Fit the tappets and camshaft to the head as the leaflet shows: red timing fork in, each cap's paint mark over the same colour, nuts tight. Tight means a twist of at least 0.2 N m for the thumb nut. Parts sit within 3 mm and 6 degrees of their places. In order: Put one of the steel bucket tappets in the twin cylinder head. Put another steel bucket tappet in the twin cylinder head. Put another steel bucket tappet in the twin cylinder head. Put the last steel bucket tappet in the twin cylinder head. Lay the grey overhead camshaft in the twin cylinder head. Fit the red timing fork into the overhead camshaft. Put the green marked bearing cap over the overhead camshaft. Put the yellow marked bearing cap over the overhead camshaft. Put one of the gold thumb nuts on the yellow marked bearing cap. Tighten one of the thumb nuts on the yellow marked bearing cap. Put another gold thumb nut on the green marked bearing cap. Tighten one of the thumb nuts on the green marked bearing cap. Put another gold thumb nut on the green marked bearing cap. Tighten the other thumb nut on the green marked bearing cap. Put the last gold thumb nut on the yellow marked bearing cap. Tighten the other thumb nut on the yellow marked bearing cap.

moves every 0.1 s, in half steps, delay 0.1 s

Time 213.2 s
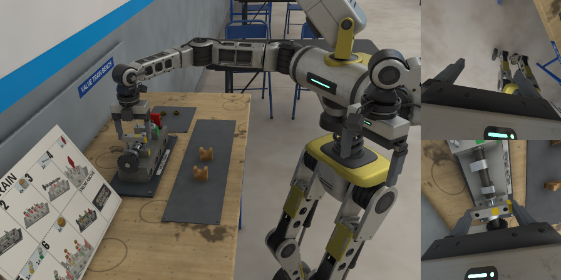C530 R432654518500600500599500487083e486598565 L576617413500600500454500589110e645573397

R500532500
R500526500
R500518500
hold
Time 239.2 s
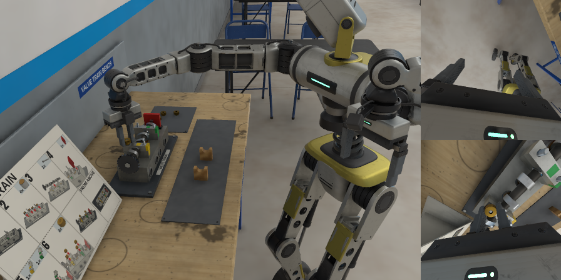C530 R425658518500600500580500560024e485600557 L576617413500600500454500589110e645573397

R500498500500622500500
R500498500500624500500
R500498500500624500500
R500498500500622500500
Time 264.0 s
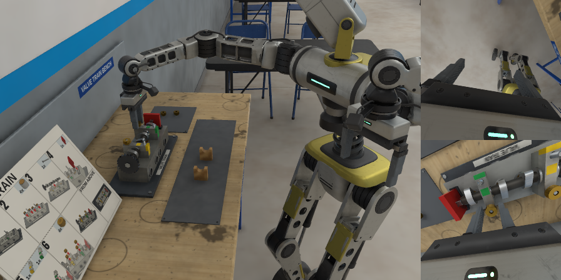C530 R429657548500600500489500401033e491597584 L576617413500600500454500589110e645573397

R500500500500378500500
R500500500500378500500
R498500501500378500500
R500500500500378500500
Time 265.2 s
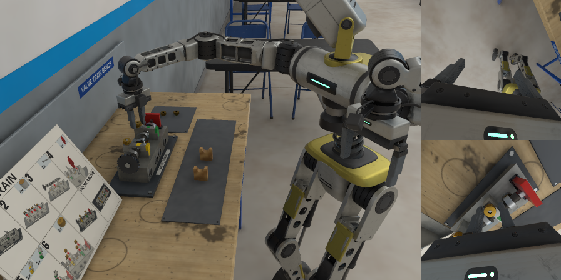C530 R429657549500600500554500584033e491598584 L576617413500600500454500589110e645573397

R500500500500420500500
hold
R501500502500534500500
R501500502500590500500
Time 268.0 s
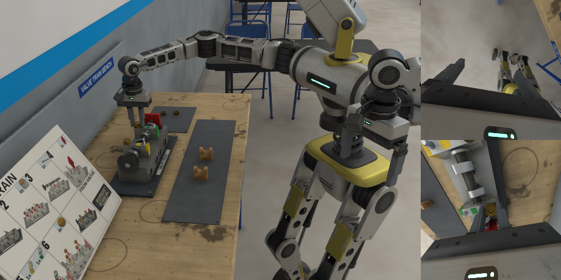C530 R428658549500600500401500515024e491596584 L576617413500600500454500589110e645573397

R502498499500532500500
R502498499500556500500
R502498499500542500500
R502500499500518500500
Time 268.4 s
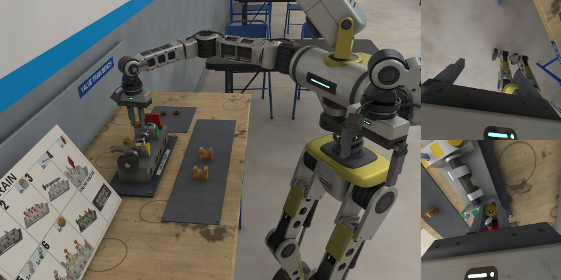C530 R429658548500600500406500534024e491596584 L576617413500600500454500589110e645573397

hold
hold
R502500499500504500512
hold
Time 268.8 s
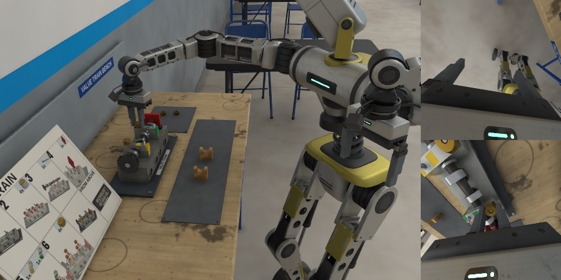C530 R429658548499600500408500540024e491596584 L576617413500600500454500589110e645573397

hold
R498498501500500500500
R498496501
R501482502500498500500
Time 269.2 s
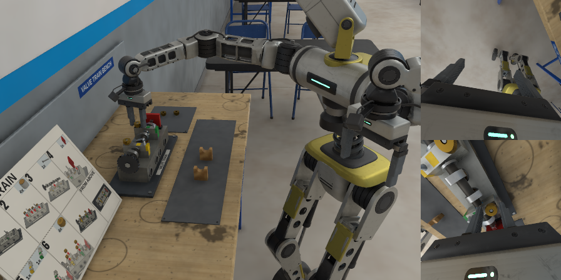C530 R429657549500600500409500541036e491596584 L576617413500600500454500589110e645573397

R502468510500492500500
R506464536500472500500
R509474565500450500500
R514494595500428500500e533500560
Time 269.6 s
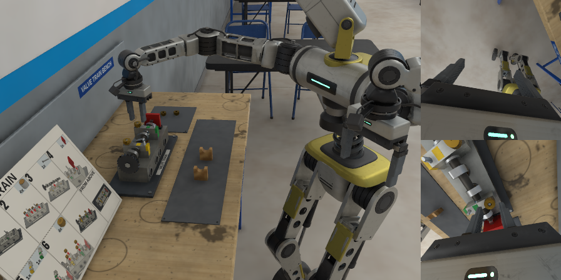C530 R429652552500600500405500533036e493595586 L576617413500600500454500589110e645573397

R516512616500410500504e539506566
R520522626500402500500e544512567
R519522628500400500500
R519522628500400500500
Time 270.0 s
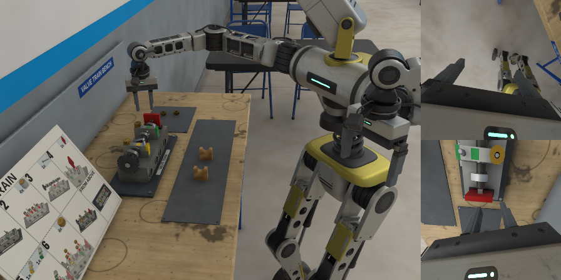C530 R433653575499600500404499473040e500596600 L576617413500600500454500589110e645573397

R518522626502402499500
R519520624502404499500
R518522620500404500500
R518528616500408500500
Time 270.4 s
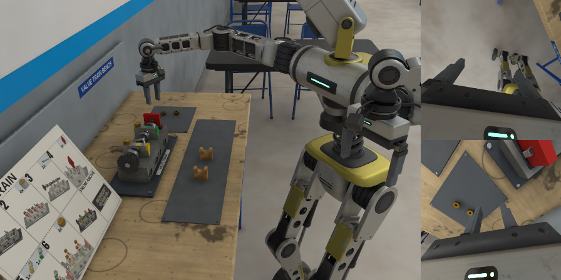C530 R436658601500600500445500416040e508599609 L576617413500600500454500589110e645573397

R518538609501414502500
R513554581501434502500
R507568549500460500500
R502566521502480499500
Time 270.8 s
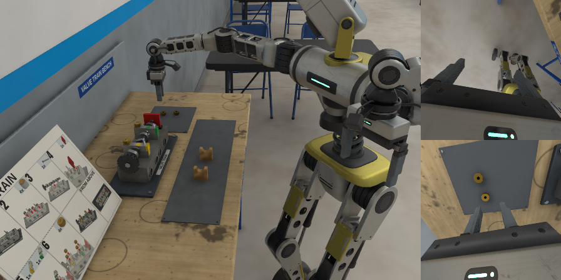C530 R440666624500600499501499400040e510602611 L576616413500600500454500589110e645573397

R499552509
R501530502
R500514500
R499506498
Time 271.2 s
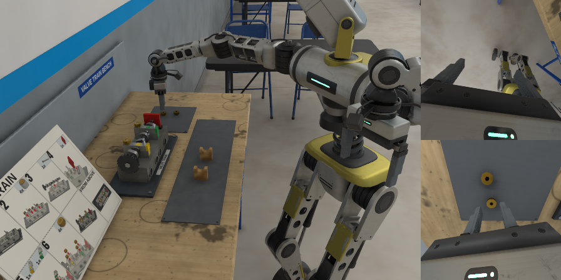C530 R440677627500600500510500401040e508605609 L576616413500600500454500589110e645573397

hold
hold
R500500500
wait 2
R500506500500492500500
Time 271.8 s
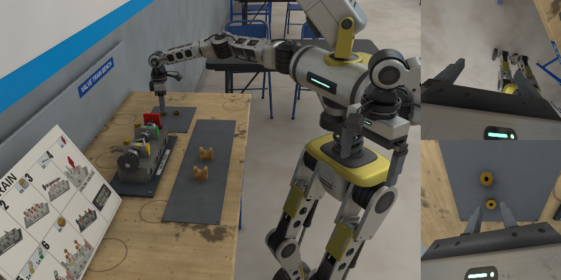C530 R440678626500600500510500400040e508605608 L576617413500600500454500589110e645573397

R500514500500482500500
R500524500500476500500
R500530500498476501500
R500528500500484500500
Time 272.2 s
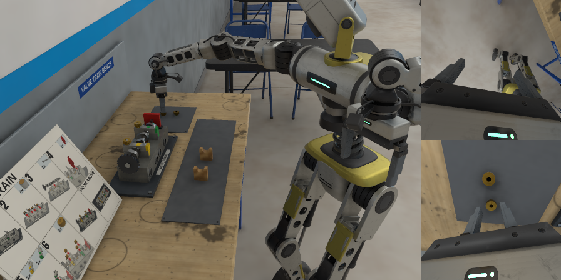C530 R440681626500600500520500402040e507607608 L576617413500600500454500589110e645573397

R500522500
R500512500
hold
hold
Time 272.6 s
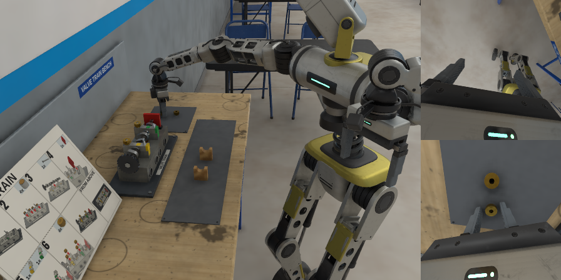C530 R440685626500600500527500404040e506609606 L576617413500600500454500589110e645573397

R500500500498500501474
hold
hold
hold
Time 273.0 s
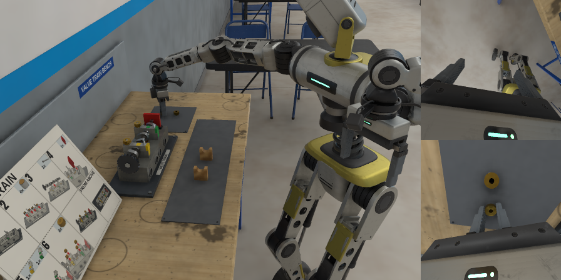C530 R440685626500600499527499404024e506609606 L576617413500600500454500589110e645573397

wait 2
R499482498
R500462496502494499500
R501432480500478500500
R502412461500456500500
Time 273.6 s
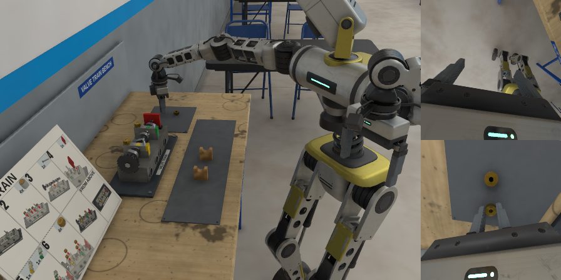C530 R440680626500600500531500405024e507607608 L576617413500600500454500589110e645573397

R503416436500426500500
R503436417500402500500
R502456409499392498500
R502466407499390498500e496486495 Le498500501
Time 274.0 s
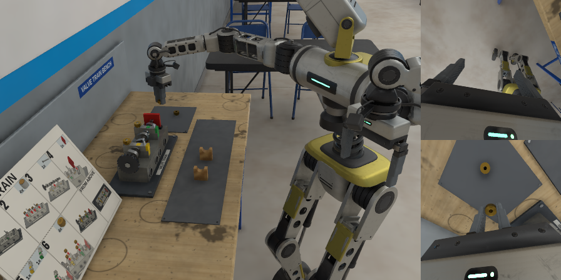C530 R441664611499600500578500438024e513602613 L576617413500600500454500589110e645573397

R503470404499388498500
R503468404500388500500
R503470406499390498500
R502470407499390498500
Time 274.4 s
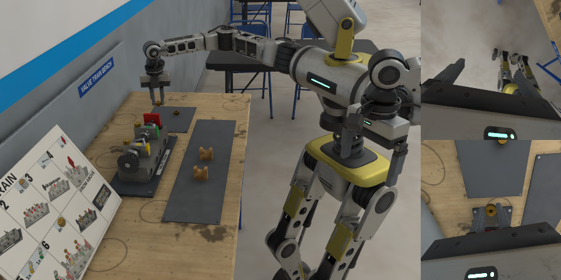C530 R441657591500600500599500514024e511600611 L576616413500600500454500589110e645573397

R503470406499388498500
R503468404500388500500
R503468406500388500500e472480468
R502468407497390499500
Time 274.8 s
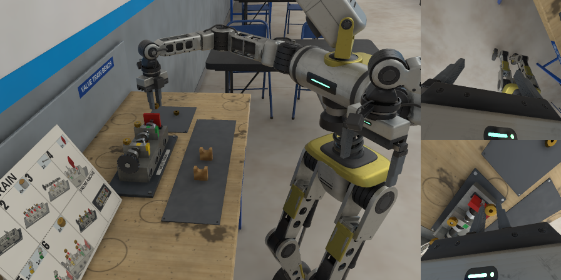C530 R442651571500600501557499582024e506598606 L576616413500600500454500589110e645573397

R502470407499390498500
R503474410500394500500
R503490426500412500500
R502508445500434500500
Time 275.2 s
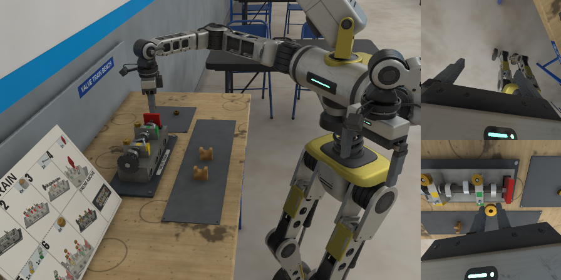C530 R443645552500600501482499598024e499594598 L576617413500600500454500589110e645573397

R501526470498464501500
R500534489498486501500
R500528500
R500514500
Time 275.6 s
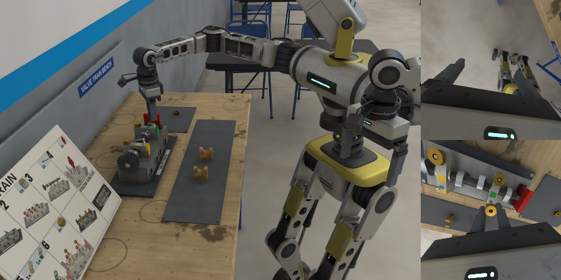C530 R443650546500600500460500592024e497595594 L576617413500600500454500589110e645573397

R500506500
hold
hold
hold
R500502500500490500500
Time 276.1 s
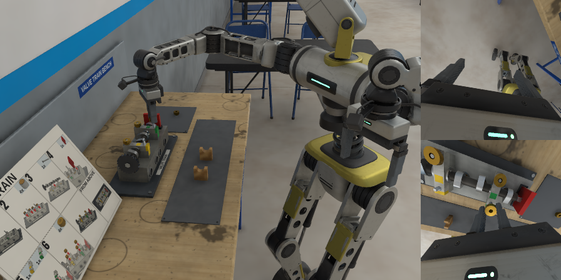C530 R443652546500600500460500592024e497596594 L576617413500600500454500589110e645573397

R500508500499484498500e499496498
R500514500499488498500
R502518499500494500500
R503520501
